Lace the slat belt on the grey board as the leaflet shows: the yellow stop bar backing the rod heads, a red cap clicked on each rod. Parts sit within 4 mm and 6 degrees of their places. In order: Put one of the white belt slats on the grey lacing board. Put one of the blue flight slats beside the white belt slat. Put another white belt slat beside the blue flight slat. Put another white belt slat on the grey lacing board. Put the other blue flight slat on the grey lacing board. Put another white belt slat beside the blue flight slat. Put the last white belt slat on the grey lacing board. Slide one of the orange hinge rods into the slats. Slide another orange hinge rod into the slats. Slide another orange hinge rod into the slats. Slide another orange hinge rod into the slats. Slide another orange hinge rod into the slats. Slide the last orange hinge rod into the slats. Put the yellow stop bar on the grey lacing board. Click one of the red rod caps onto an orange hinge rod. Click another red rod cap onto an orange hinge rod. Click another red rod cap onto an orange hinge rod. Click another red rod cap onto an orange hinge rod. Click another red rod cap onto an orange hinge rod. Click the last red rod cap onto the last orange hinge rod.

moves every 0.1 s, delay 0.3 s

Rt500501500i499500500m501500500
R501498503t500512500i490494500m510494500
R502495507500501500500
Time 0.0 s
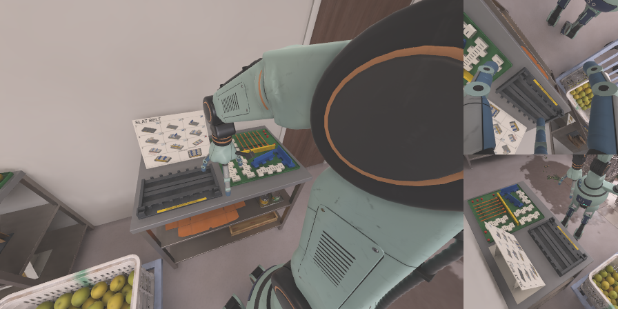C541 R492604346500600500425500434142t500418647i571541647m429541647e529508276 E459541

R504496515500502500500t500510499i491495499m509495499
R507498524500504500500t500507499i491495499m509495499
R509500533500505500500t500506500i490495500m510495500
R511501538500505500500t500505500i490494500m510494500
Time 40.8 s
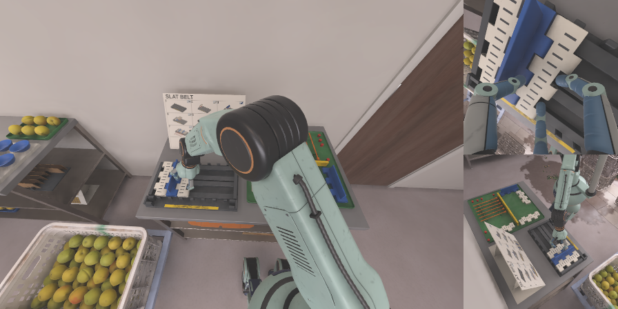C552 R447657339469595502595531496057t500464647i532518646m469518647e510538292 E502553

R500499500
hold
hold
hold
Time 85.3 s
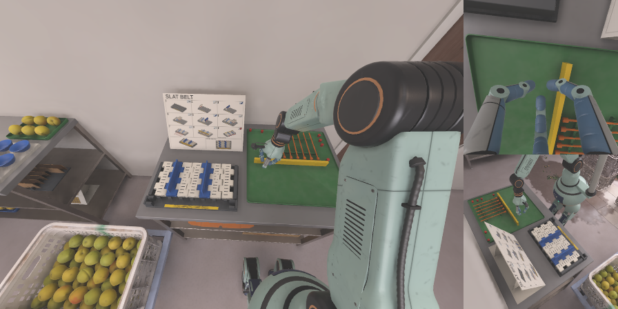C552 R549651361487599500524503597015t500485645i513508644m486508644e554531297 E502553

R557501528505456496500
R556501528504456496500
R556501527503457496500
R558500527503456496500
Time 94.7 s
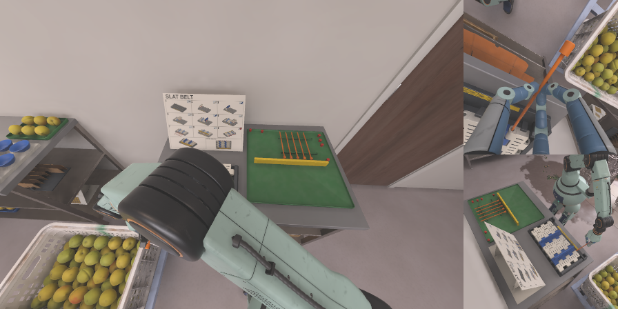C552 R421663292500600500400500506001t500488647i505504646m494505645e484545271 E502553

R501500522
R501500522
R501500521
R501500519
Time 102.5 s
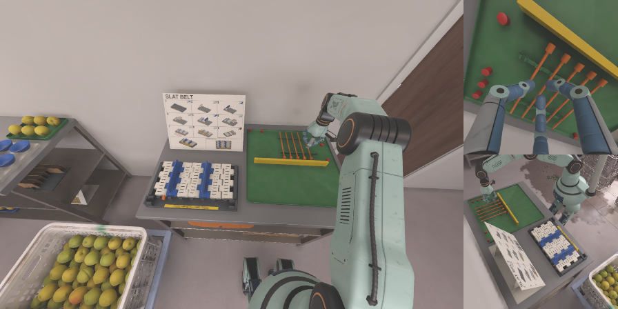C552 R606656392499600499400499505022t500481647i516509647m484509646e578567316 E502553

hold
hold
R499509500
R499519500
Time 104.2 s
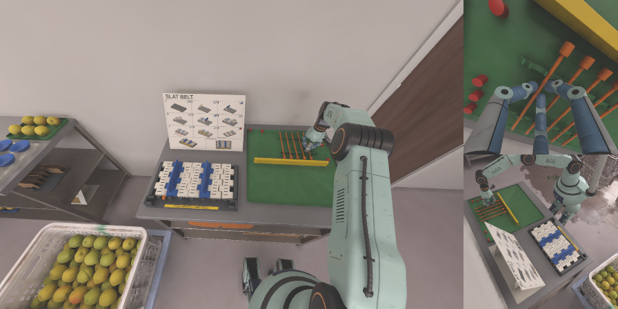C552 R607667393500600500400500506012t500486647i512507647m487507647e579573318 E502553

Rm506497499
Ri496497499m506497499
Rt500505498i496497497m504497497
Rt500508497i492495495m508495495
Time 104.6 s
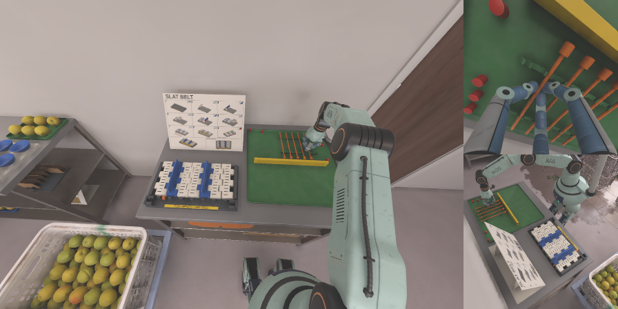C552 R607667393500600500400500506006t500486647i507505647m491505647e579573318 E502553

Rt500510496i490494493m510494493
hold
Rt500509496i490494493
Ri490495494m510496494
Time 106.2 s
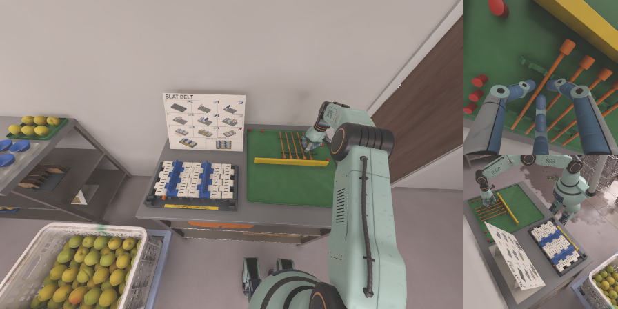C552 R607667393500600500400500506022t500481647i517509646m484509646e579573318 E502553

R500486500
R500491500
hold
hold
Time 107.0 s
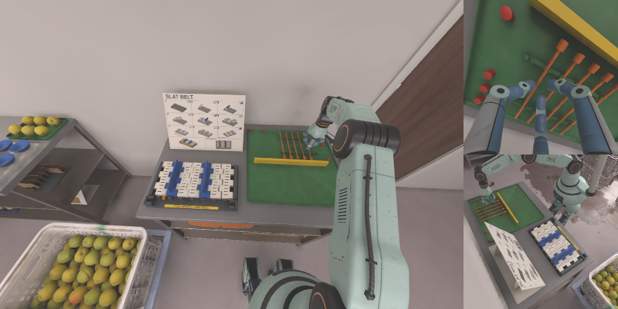C552 R607659393500600500400500506022t500481647i517509646m484509646e579569316 E502553

R501499501
hold
R500500500
hold
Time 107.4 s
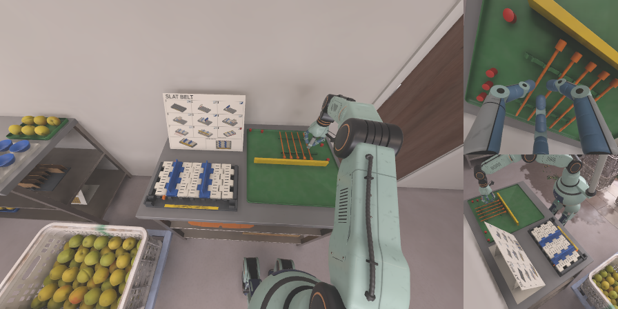C552 R607658393500600500400500506022t500481647i517509646m484509646e579568316 E502553

R500501500
R500509499
R500518498
R500520499
R500518499
R500510500
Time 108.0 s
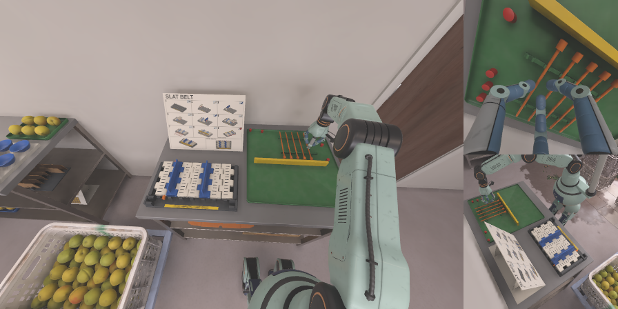C552 R607662393500600500400500506022t500481647i517509646m484509646e579570317 E502553

hold
hold
Rt500506500i496498500m504498500
hold
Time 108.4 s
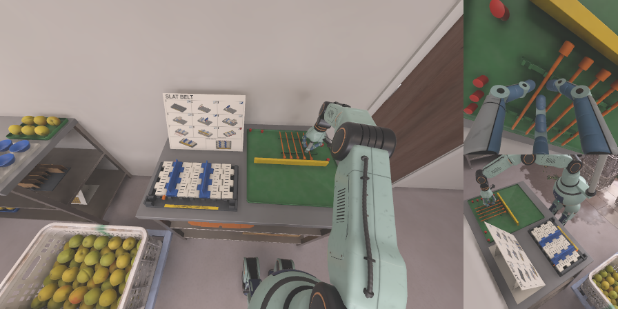C552 R607666393500600500400500506022t500481647i517509646m484509646e579572317 E502553

Rt500506500i496498500m504498500
Rt500506500i496498500m504497500
Rt500506500i496498500m504497500
Rt500500499i496497500m504497500
Ri500499500m505497500
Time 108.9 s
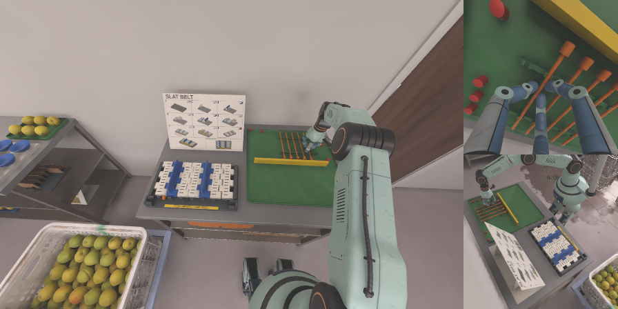C552 R607666393500600500400500506013t500487647i513508647m487508647e579572317 E502553

Rm506496499
Rt500506498i497498498m503498498
Rt500509497i492495496m506496495
Rt500512496i488493494m509494493
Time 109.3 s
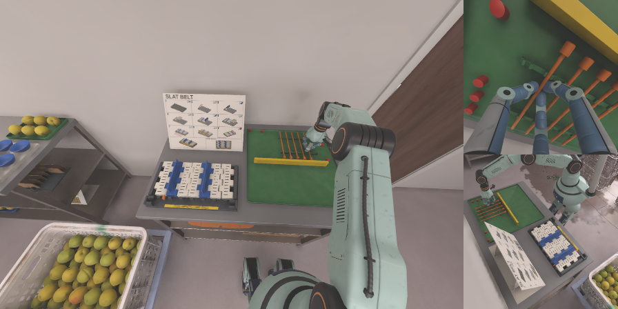C552 R607666393500600500400500506009t500486647i511507647m491506648e579572317 E502553

hold
Ri492494495
Rt500509495
hold
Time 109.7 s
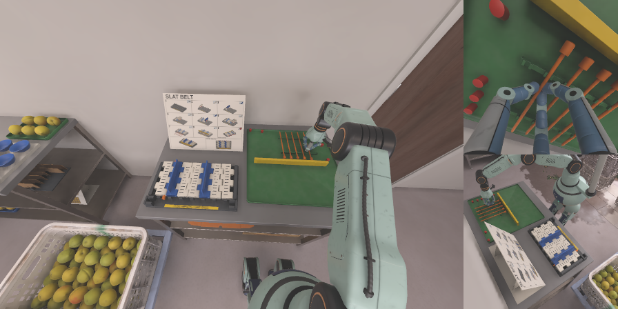C552 R607666393500600500400500506003t500489647i507506646m494506646e579572317 E502553

hold
R500488500t500512494i490491493m511491493
R499474499t500513493i489491492m512491492
R492460495i488491492
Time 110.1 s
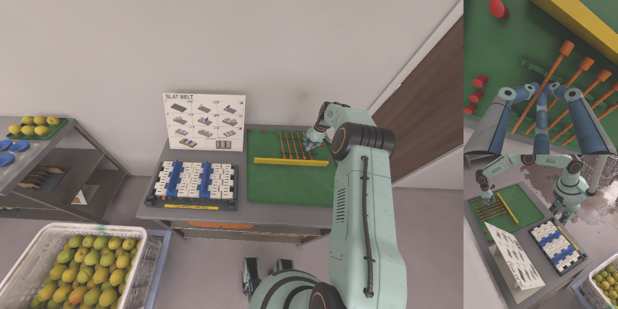C552 R607666393500600500400500506003t500490647i507506646m494506646e579572317 E502553

R483455490
R468468480499499500500
R454484472
R447494468
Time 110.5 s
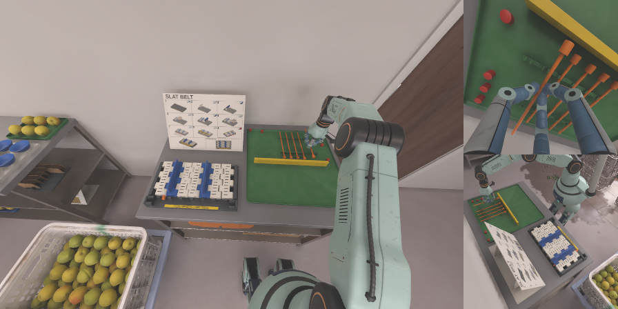C552 R605654392500600500400500506002t500490647i507505645m495505645e576560314 E502553

R447498467
R447500467t500501502i499500502m501499502
R448500468498500501500t500502502
R447500468t500503501i497499501m502498501
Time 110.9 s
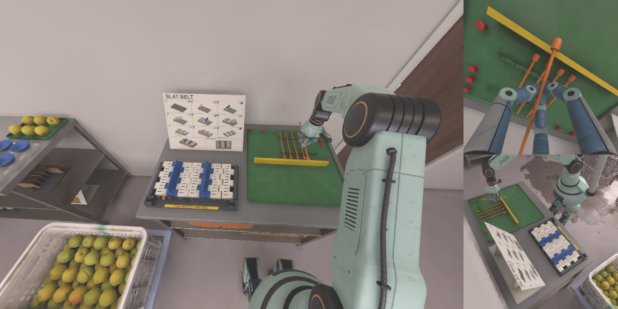C552 R582647377500600500400500505000t500493645i506503645m495504645e565541305 E502553

R447500468t500505497i494497497m505496497
R446499467499500500500t500510495i488493493m512492493
R446499467t500515492i483490489m517489489
R448500468498500501500i483490488m517490488
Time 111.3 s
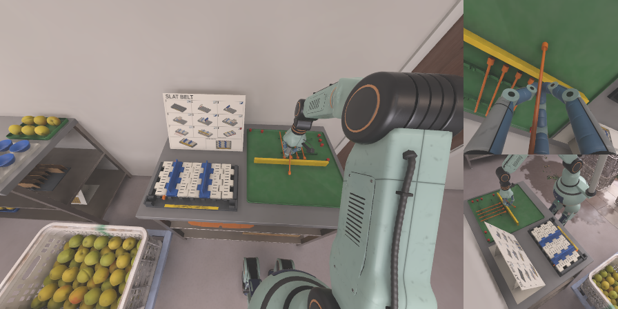C552 R562647365500600499400500505000t500492648i507504648m494504648e555530297 E502553

R447500468t500514492
R448500468
R447500467i483491489
R446500467
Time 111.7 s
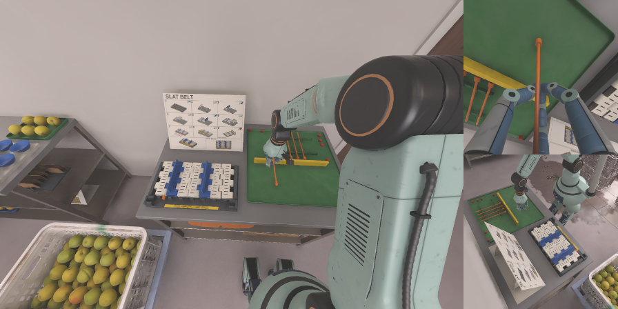C552 R536647349500600498400500505000t500494647i506503647m495504647e545524290 E502553

R447500468
R447499468498501501500
R447499468
R446500467
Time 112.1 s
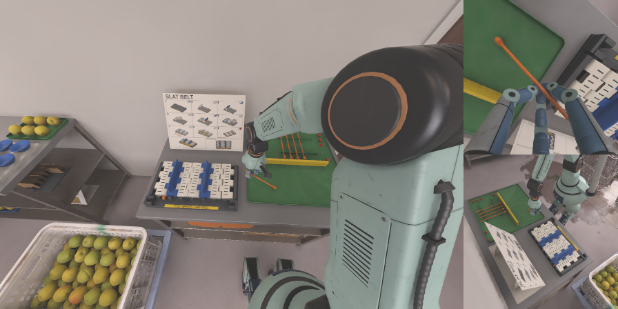C552 R516647336500600498400500505000t500494647i506503647m495504647e536521283 E502553

R446501467
R446501467
R446500468
R447500468498500501500
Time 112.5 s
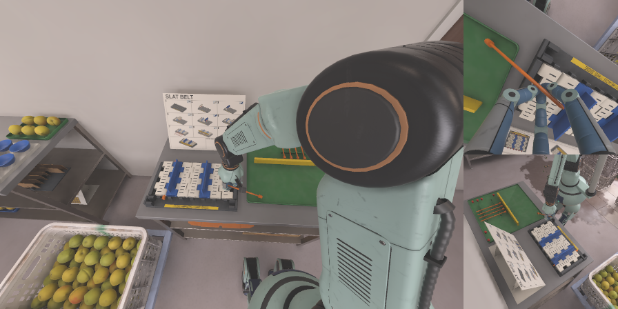C552 R490647320500600496400500506000t500494647i506503647m495504647e527520279 E502553

R447500468
R447500468
R446500467
R446501467499500501500
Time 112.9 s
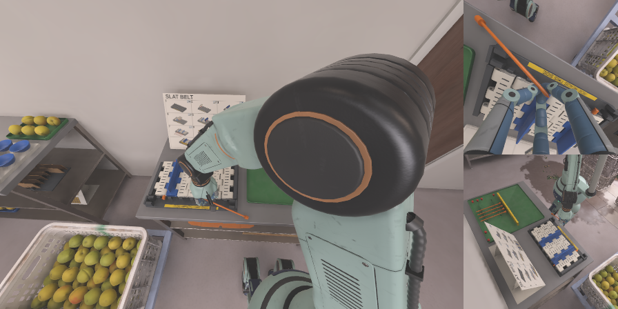C552 R470647308500600495400501506000t500494647i506503647m495504647e516522275 E502553

R447504468
R456518473
R466532479499500500500
R481533490
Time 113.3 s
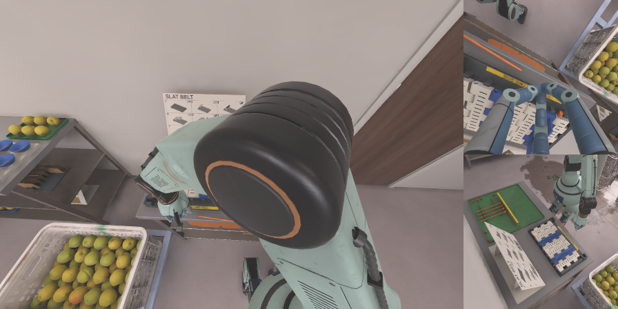C552 R447647294500600495400500506000t500494647i506503647m495504647e502527270 E502553

R493528498t500508496i491495494m509494494
R500517500t500504498i495497497m505497497
R500507500i495498497
hold
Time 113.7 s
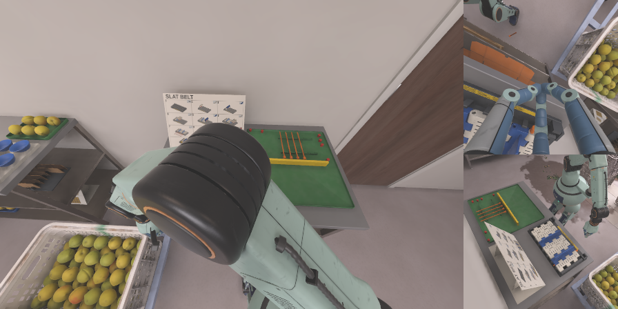C552 R434661286501600494400501506000t500494647i506504647m495504647e491537270 E502553

R500501501
hold
Rt500504498
hold
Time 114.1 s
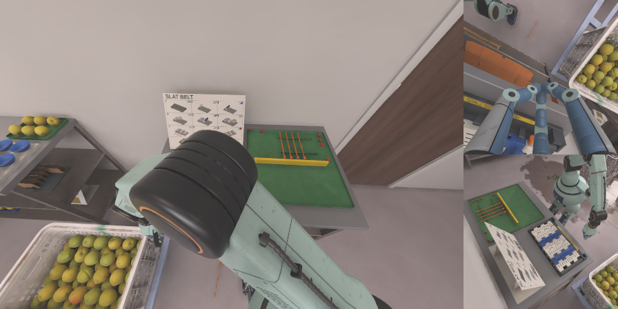C552 R434663286500600494400501506000t500493647i507504647m494504647e491538271 E502553

hold
hold
Rt500504497m505497497
hold
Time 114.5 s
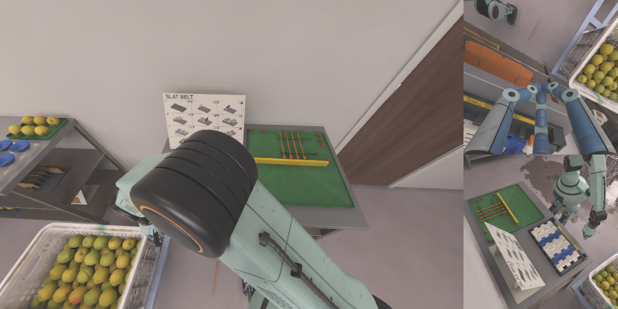C552 R434663286500600494400501506000t500493647i507504647m494504647e491538271 E502553

hold
Rt500504498
hold
hold
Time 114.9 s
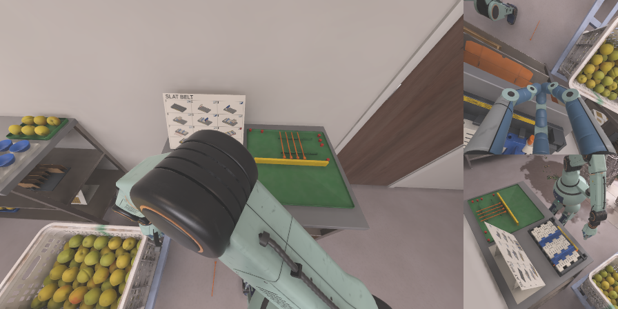C552 R434663286500600494400500506000t500493647i507504647m494504647e491538271 E502553

hold
Ri495497497
hold
hold
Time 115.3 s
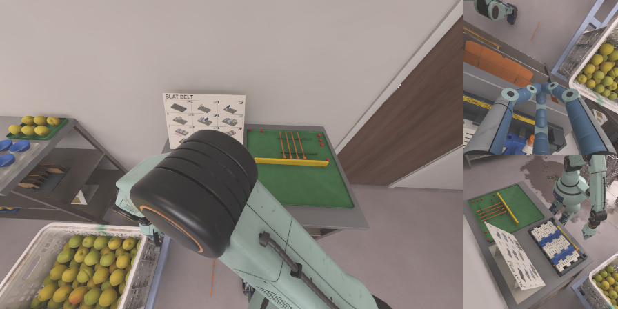C552 R434663286500600494400500506000t500493647i507504647m494504647e491538271 E502553

hold
hold
hold
hold
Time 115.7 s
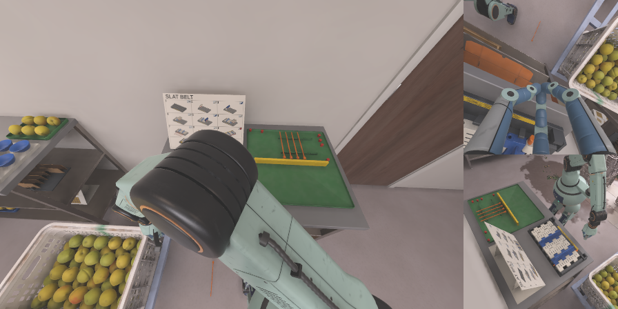C552 R434663286500600494400501506000t500493647i507504647m494504647e491538271 E502553

hold
hold
R500487500t500503498i496498497m504498497
R500471500t500497499i502501499m498501499
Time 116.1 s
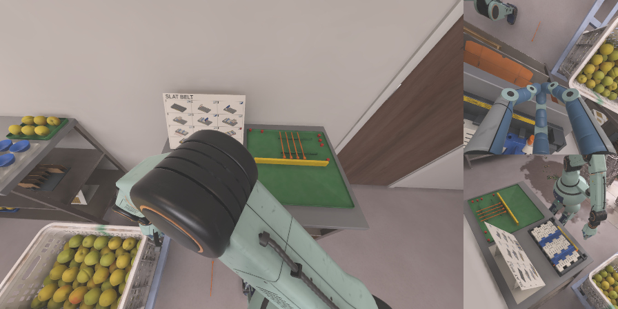C552 R434663286500600494400501506000t500493647i507504647m494504647e491538271 E502553

R501456499t500489500i509505500m490505500
R503446501500503500500t500487500i511507500m488507500
R516449508500516499500
R532458516500531498500t500496500i504503500m495503500
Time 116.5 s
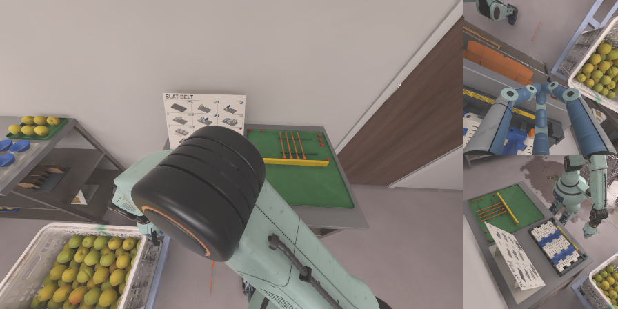C552 R434651286500600494400500506005t500489646i509505646m492505646e496532269 E502553

R545477522500542497500
R551492525500549497500
R553499526500552497500m500499500
R553500526500552497500t500501500i499499500m501499500
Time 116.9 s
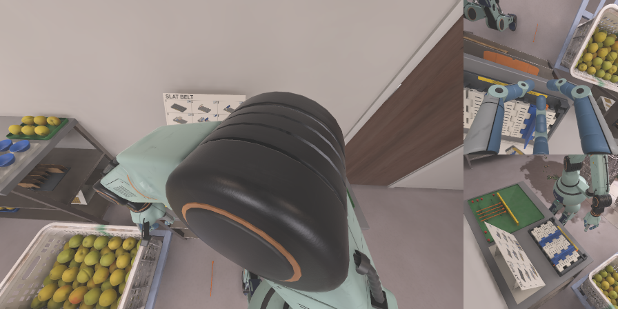C552 R444634291499600495407501537025t500479646i518510646m483511647e510520267 E502553

R554500526500553496500
R554500526501552496500
R554500526501552497500
R555500526501553497500
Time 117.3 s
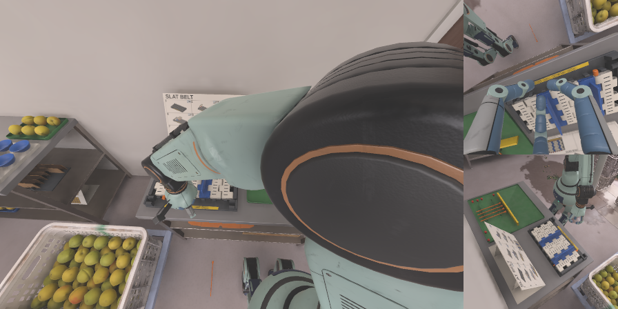C552 R467634302499600495462504592024t500480646i517510646m483510647e524515268 E502553

R553500526501552497500
R554501526501553497500
R554500527501553498500
R554500526501552498500
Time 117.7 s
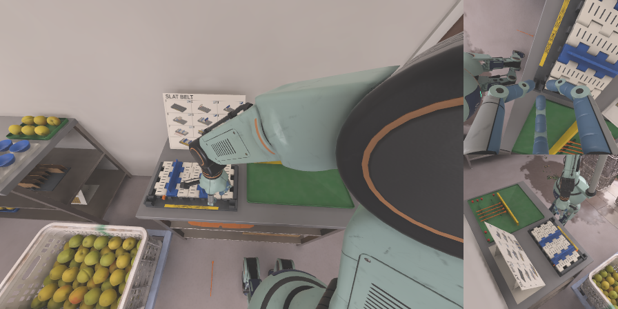C552 R491634313499600496539504592023t500480646i517509646m483510647e535512268 E502553

R554500526501552498500
R554500527501553498500
R554500527501552498500
R555501527501552498500
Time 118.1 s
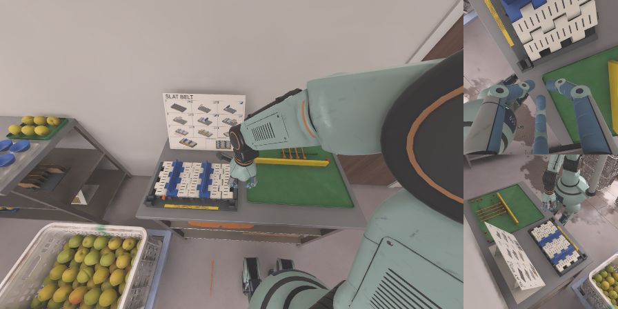C552 R517634326499600498596502527023t500480646i517509646m483510647e543512269 E502553

R554501527501552498500
R551500525501550498500
R543500521500542499500
R531500516500531499500
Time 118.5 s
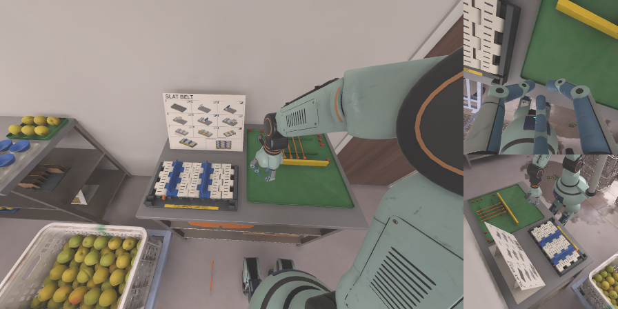C552 R538634335499600499591501459023t500480646i517509646m483510647e549513273 E502553

R516501509501516499500
hold
hold
hold
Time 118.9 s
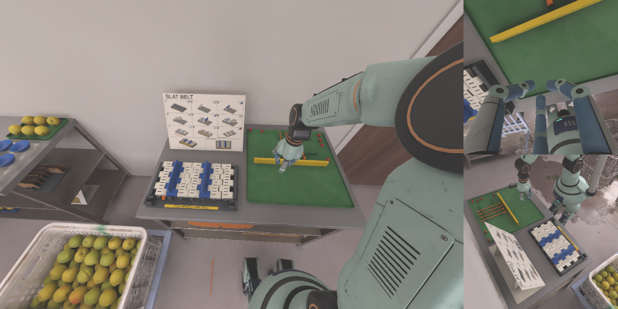C552 R555634343499600500554500416023t500480646i517509646m483510647e553516277 E502553

hold
B499501505
B497504514
B495506524
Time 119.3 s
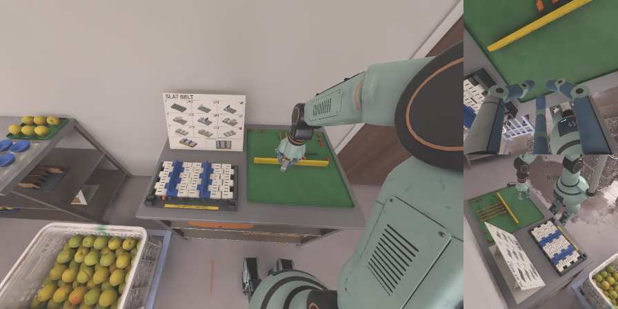C552 R555634343500600500554500416023t500480646i517509646m483510647e553516277 E502553

B494508533
B492510541
B490512549
B489514557
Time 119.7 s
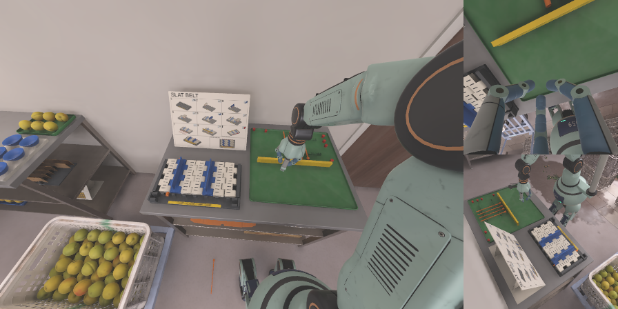C552 R555634343500600500554500416023t500480646i517509646m483510647e552516277 E502553

B488516564
B486517569
B485517573
B484518578
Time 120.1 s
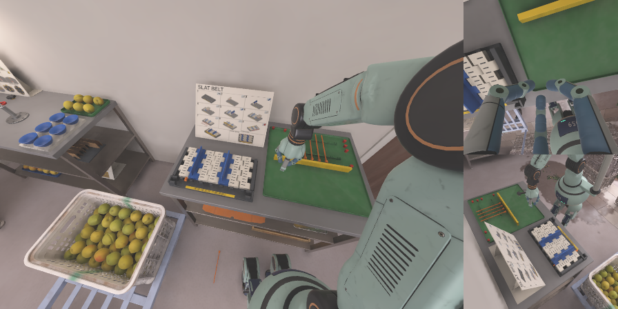C552 R555634344500600500554500416023t500480646i517509646m483510647e551516277 E502553

B484519579
B484519580
B484519581
B484519578
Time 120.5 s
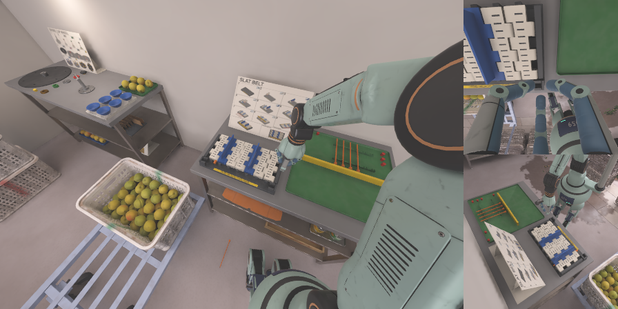C552 R555634344500600500554500416023t500480646i517509646m483510647e550516277 E502553

R501500500 B484519577
B485518574
B486516568
B488515564
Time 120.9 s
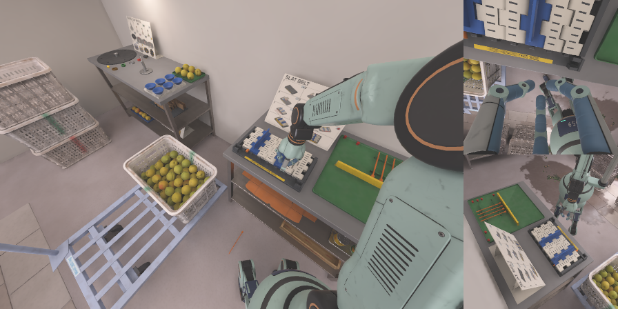C552 R555634344500600500554500416023t500480646i517509646m483510647e553516277 E502553

B489514557
B490512550
B492510541
B494508532
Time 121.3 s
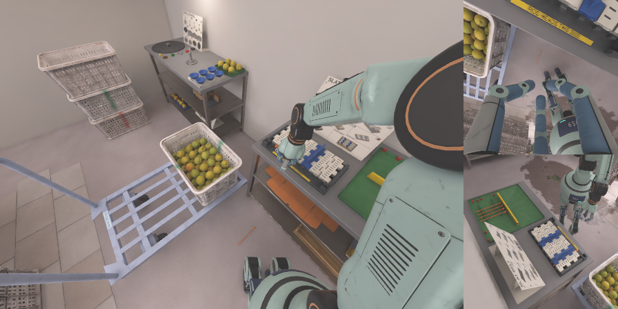C552 R555634344500600500554500416023t500480646i517509646m483510647e553516277 E502553

B496506523
B497503514
hold
hold
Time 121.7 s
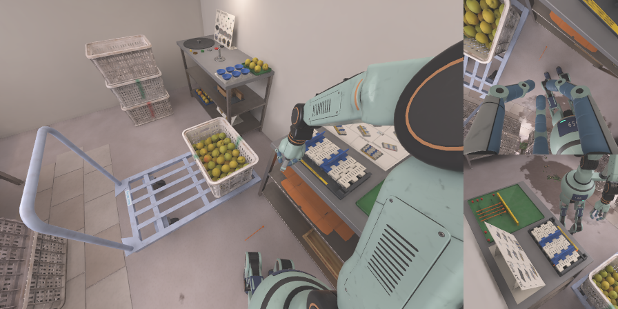C552 R555634344500600500554500416023t500480646i517509646m483510647e553516278 E502553

hold
hold
hold
hold
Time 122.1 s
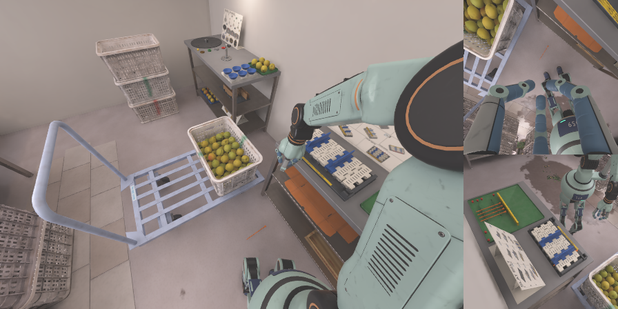C552 R555634344500600500554500416023t500480646i517509646m483510647e553516277 E502553

hold
E488505
E461516
E428530
E401541
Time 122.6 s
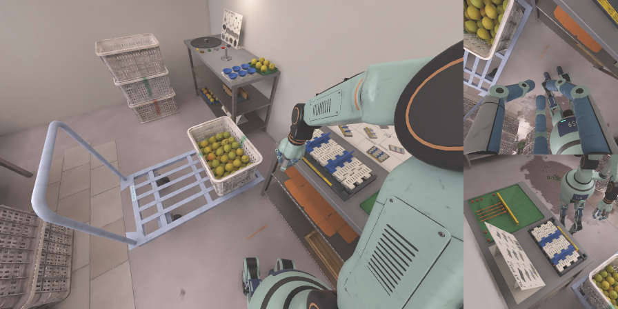C552 R555634344500600500555500416023t500480646i517509646m483510647e553516278 E502553

E390546
E399542
E426531
hold
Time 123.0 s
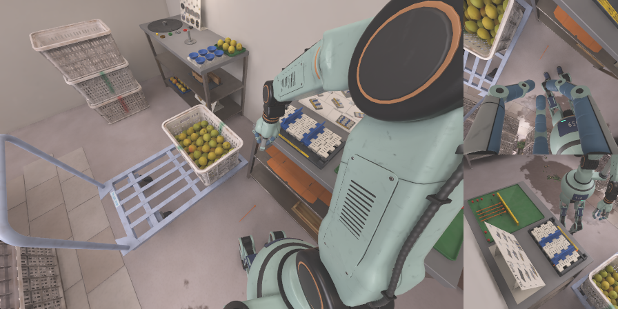C559 R519632358500600500577500437023t500480646i517509646m483510647e537514294 E485560

hold
hold
hold
hold
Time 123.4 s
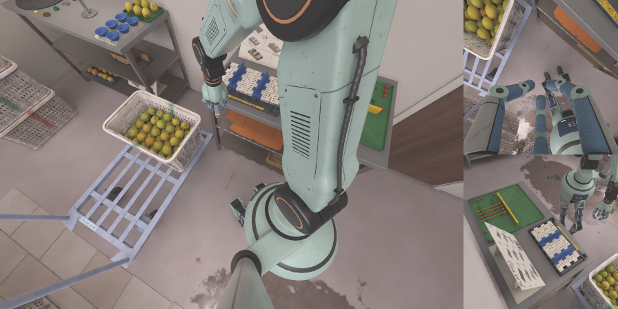C567 R481630360500600500593500463023t500480646i517509646m483510647e518512305 E467567

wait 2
Rt500497501i503502501m497501501
Rt500482505i516509505m484509505
Rt500460505i535520505m465520505
Rt500449500i546527500m454527500
Rt500456495i539523495m461523495
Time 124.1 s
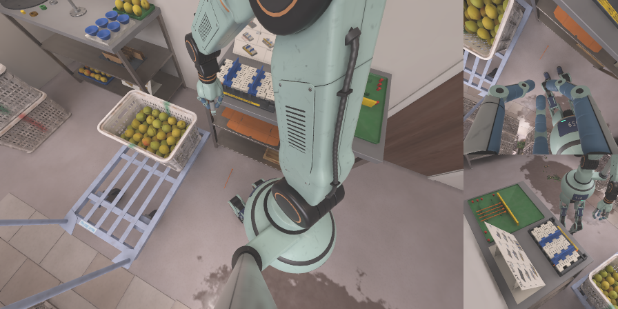C567 R480630360500600500593500464026t500478647i518510647m482510647e517512306 E466568

Rt500476495
Rt500490497
hold
hold
